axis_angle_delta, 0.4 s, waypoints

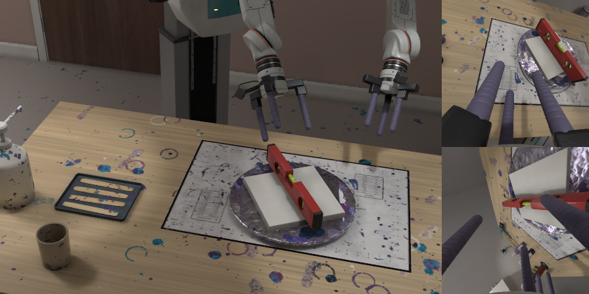R 738 -234 190, 74 -21 -64, -67 -33 -66, 116. L 824 19 159, 46 -61 -64, -50 -78 38, 58. Camera 1768 -1075 1063, -69 44 -58, 53 85 2

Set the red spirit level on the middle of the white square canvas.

right position: -1.7 0.5 1.3; rotation: 0.08 0.90 -0.43 0.3; gripper: 11.6
left position: 0.0 0.0 0.0; rotation: 0.86 0.37 0.35 0.1
